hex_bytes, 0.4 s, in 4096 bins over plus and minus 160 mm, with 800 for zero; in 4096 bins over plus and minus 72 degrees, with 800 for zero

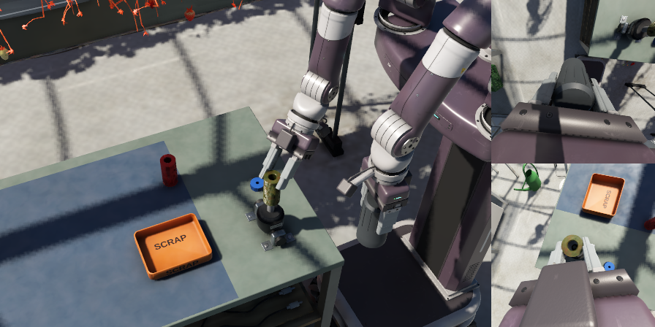R 64 1101 922, -42 77 -48, -76 -1 65, 36. L 252 1014 762, 1 100 0, -32 0 95, 59. Base. Camera 1278, 0 75 66, 100 0 0

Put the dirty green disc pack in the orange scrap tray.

ACF8835DF7E380081CFED7FA7FF7FE800800800855800800800
